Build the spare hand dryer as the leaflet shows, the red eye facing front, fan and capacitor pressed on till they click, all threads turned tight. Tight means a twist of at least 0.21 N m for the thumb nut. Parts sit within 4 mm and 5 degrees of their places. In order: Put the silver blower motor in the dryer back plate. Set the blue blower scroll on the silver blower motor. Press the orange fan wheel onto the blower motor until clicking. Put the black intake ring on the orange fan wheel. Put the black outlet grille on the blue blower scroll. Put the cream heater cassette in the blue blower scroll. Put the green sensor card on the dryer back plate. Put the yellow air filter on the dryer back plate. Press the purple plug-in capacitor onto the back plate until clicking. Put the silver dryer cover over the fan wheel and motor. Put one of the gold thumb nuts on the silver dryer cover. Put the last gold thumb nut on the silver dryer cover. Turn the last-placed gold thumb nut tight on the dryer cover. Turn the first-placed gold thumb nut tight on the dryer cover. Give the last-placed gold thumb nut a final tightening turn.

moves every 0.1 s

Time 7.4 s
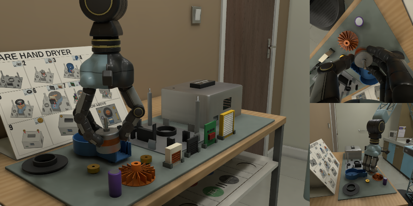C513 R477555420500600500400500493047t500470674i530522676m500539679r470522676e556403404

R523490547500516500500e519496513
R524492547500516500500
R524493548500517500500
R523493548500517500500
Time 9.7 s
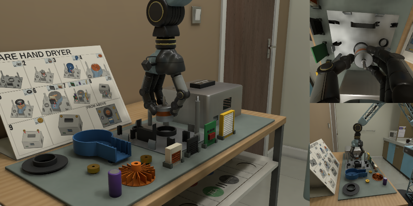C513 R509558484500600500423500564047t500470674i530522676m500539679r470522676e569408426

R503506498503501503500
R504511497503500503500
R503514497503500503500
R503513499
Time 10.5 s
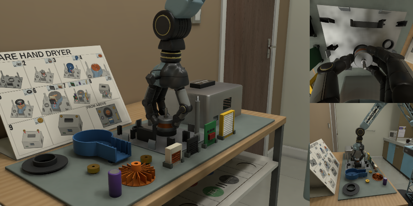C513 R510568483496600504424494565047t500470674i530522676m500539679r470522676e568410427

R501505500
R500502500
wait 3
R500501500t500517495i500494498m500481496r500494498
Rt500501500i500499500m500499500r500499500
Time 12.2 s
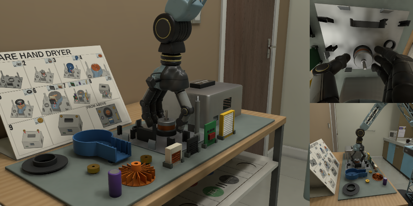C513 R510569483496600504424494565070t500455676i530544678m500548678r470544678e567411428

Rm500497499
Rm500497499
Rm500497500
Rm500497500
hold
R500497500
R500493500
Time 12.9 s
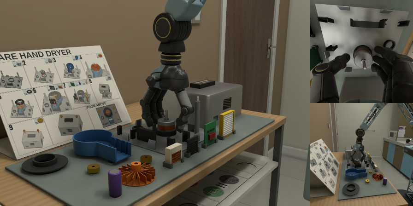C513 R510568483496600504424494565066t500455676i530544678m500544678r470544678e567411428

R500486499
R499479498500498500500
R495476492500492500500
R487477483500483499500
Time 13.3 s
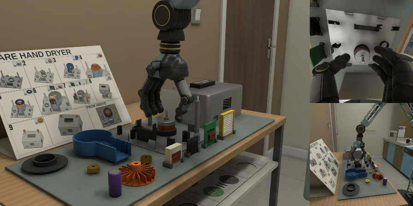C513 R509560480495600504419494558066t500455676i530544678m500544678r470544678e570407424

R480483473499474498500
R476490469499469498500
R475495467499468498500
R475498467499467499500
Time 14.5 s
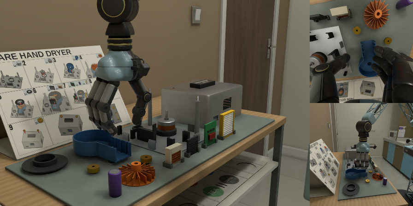C513 R479556442500600499424500435066t500455676i530544678m500544678r470544678e564409423

R487505483500483500500
R491503489500489500500
R496501494500494500500
R498501497
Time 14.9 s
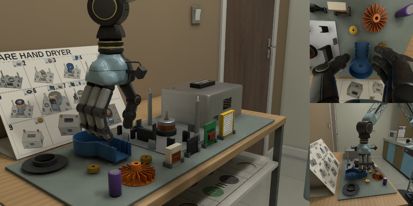C513 R476557438501600499435500424066t500455676i530544678m500544678r470544678e561411424

hold
R500500500500500500500
hold
hold
hold
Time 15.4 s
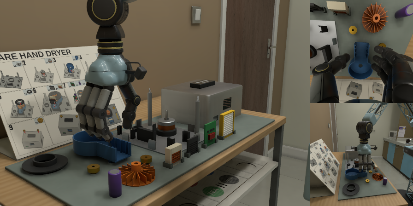C513 R476557437501600499435500424066t500455676i530544678m500544678r470544678e561411424

R500503500t500496500i500502500m500502500r500503500
R500507500
R500513500t500497500r500502500
R500517500500499501500
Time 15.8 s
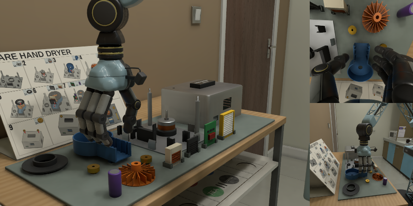C513 R475560437501600499435500424071t500452676i530546678m500546678r470546678e559412425

R500518500
R500516500
R500512500
R500507500
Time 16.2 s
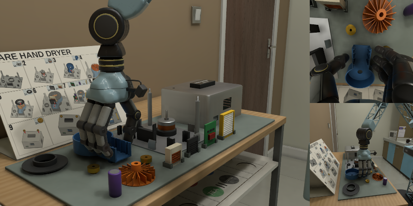C513 R475568437500600499435499424071t500452676i530546678m500546678r470546678e557416427

R500503500
hold
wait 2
Rt500503500i500497500m500497500r500497500
Rt500505500i500495500m500495500r500495500
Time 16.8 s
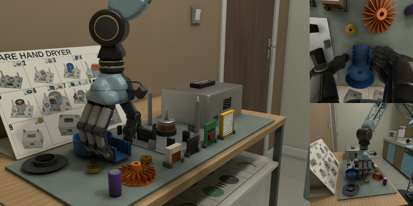C513 R475568437500600499436499424070t500452676i530545678m500545678r470546678e556416427

Rr500495500
Rt500505500i500495500m500495500r500495500
Rt500505500i500495500m500495500r500495500
Rt500505500m500495500r500495500
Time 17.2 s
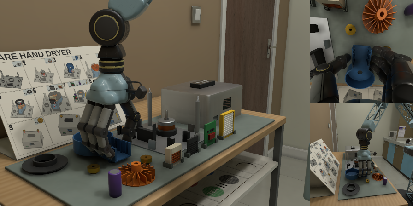C513 R475568437500600499436499424059t500457676i530539678m500539678r470540678e556416427

Rt500505500i500496500m500495500r500495500
Rt500505500i500495500m500495500r500495500
Rt500505500m500495500r500495500
Rt500501500i500501500m500500501r500499500
Rt500515496i500494498m500493498r500493498
Rt500530490i500485497m500485496r500485496
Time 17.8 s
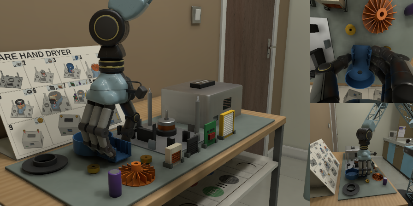C513 R475568437500600499436499424052t500461676i530536678m500536678r470535678e556416427

Rt500541483i500478494m500478493r500478493
Rt500539484
R500497500t500539484i500478494m500477494r500477494
R500493500500501500500
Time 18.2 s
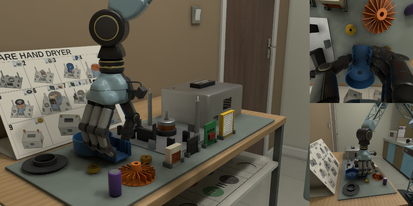C513 R475568437500600499436499424047t500464675i530535677m500534678r470534678e556416427

R502487503501504500500
R505480507501510500500
R508473512500518500500
R511467517500525500500
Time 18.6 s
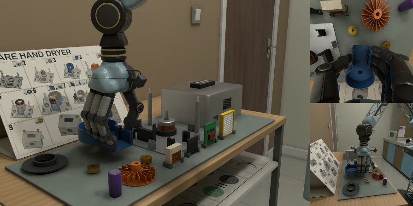C513 R477560440500600500425500434047t500464675i530535677m500534678r470534678e560411424

R513467520500529500500
R514472521500532500500
R515480523500533500500
R515487523500533500500
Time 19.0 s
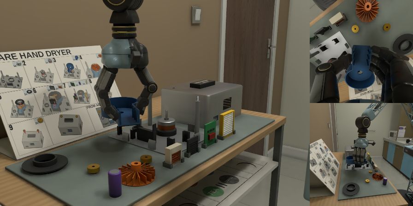C513 R483548449500600500403500475047t500464675i530535677m500534678r470534678e566404417

R515491522500533500500
R515493522500532500500
R515494522500531500500
R514496521500530499500
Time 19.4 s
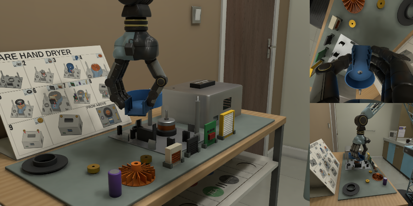C513 R489545458500600500402500517047t500464675i530535677m500534678r470534678e568402415

R513498520500529499500
R511500518501527500500
R510501515501521500500
R507502509500513500500
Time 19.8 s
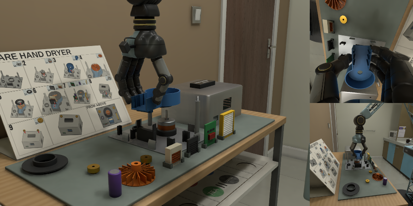C513 R495545466500600500419500559047t500464675i530535677m500534678r470534678e568402414

R503503505500507500500
R502502502501504500500
hold
hold
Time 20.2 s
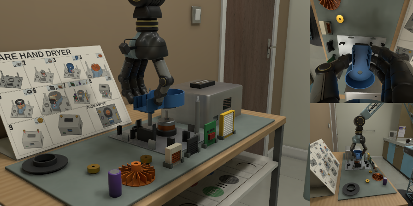C513 R496546468500600500424500565047t500464675i530535677m500534678r470534678e567402414

hold
hold
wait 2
R500503501
R500507501
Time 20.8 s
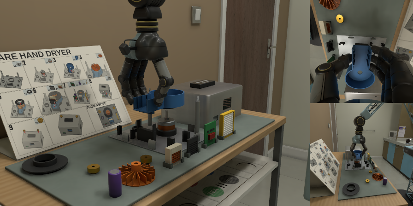C513 R496547468500600500423500564047t500464675i530535677m500534678r470534678e567402415

R499513500501500501500
R499516500e497506507
R500515500
R500512501
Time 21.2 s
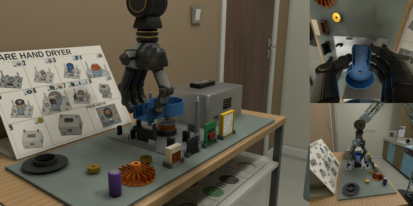C513 R496553468499600501424499564047t500464675i530535677m500534678r470534678e566405417

R500509500
R500507499
R500507500
R500508500
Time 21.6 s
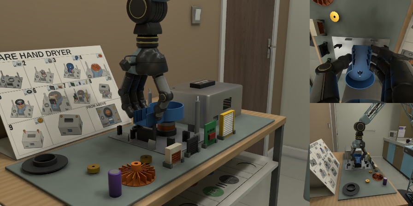C513 R496556468499600501423499564047t500464675i530535677m500534678r470534678e564406419

R500507500
R501506500
hold
hold
hold
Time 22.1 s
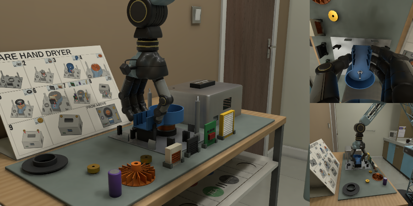C513 R496559468499600501423499564049t500463675i530535677m500535678r470535678e563407420

Rt500520494i500489497m500488497r500488497
Rt500500501i500499500m500499500r500499500
Rt500499500i500501500m500501500r500501500
hold
R500501500t500500499i500501500m500501500r500501500
Ri500501500m500501500r500501500
Rt500496500i500505500m500505500r500505500
Rt500493500i500506500m500506500r500506500
Rt500493501
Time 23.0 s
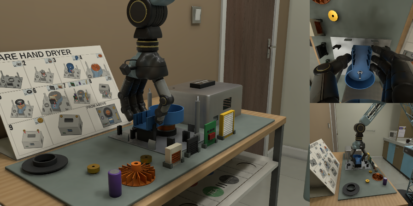C513 R496559468499600501423499564058t500458675i530540678m500540678r470540678e563407420

Rt500497501
hold
hold
R500498500
R500494500
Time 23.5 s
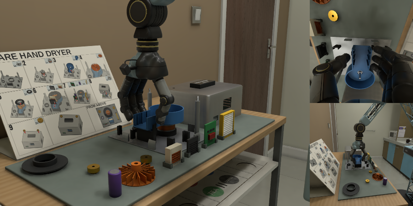C513 R496559468499600501423499564064t500455676i530542678m500542678r470542678e563407420

R500487500
R500480500
R500480500
R500485499
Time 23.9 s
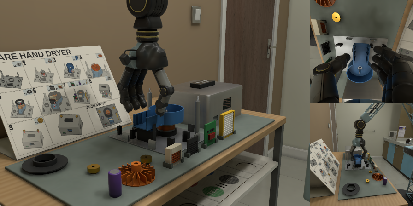C513 R496552468499600501424498564064t500455676i530543678m500542678r470542678e566404417

R500491500
hold
hold
hold
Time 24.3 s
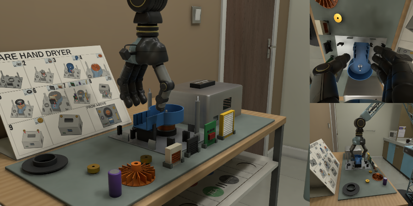C513 R496549468499600501423499564064t500455676i530543678m500542678r470542678e567403416

Rt500497501i500504501m500503501r500505501
Rt500486504i500521503m500514503r500519502
Rt500469504i500547500m500531503r500554495
Rt500459500i500565486m500540500r500560489
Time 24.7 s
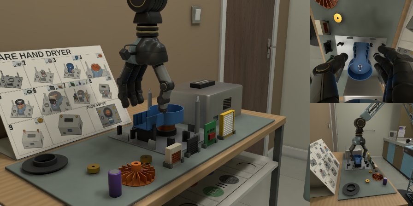C513 R496549468499600501423499564092t500442680i530565681m500557681r470565681e567403416

Ri500557478m500533497r500557478
Rt500483497r500530485
Rt500489497i500515488r500514490
Rt500494498i500507494r500507494
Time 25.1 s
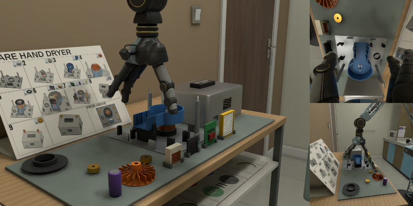C513 R496549468499600501423499564152t500411678i530621660m500589679r470621660e567403416

Rt500496498
R500500499t500503499m500497499r500506495
R500500497500499500500t500506499m500494499
R499499494500498500500t500509499m500491499
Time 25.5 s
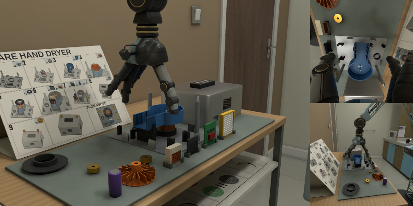C513 R496549468499600501423499564152t500410677i530625656m500587678r470621660e567403416

R499499491500498500500t500510500m500491500
R499499486500497500500t500510500m500490500
R499499482500496500500t500508500m500490500
R499499478500495500500t500506499m500489500
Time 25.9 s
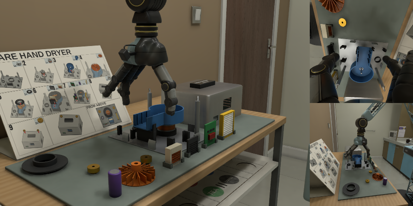C513 R495549462499600501420499560127t500423676i530625656m500573678r470624657e567402413

R498500474500495500500t500506499m500489500
R498502470499494500500t500506499m500489500
R497503468499493500500t500507500m500489500
R497503468500492499500t500508500m500489500
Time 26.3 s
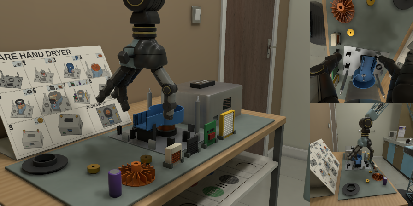C513 R494550450499600501415499553107t500430676i530625657m500560678r470624657e567399408

R498504467500492499500t500509500m500489500
R497505466499493500500t500509500m500488500
R498507467499493500500t500509500m500488500
R498508467499493500500t500509500m500488500
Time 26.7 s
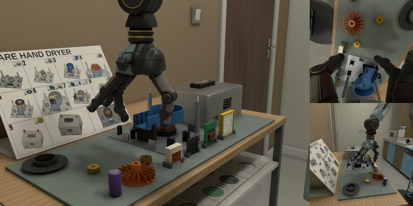C513 R493552435499600500410499543083t500440676i530625657m500546678r470624657e566398404

R497508467499493499500t500509500m500489500
R497508469500493499500t500509500m500489500
R497509471500493500500t500510500m500489500
R498509474499494500500t500511500m500495500
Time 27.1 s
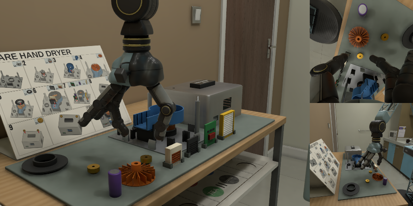C513 R491556422500600500406500533060t500450676i530625657m500533678r470624657e563398400

R499509478499496500500t500511500m500496500
R499508482500497500500t500512500
R500506485500497500500t500512500
R500504490500497500500t500503499i500499501m500494498
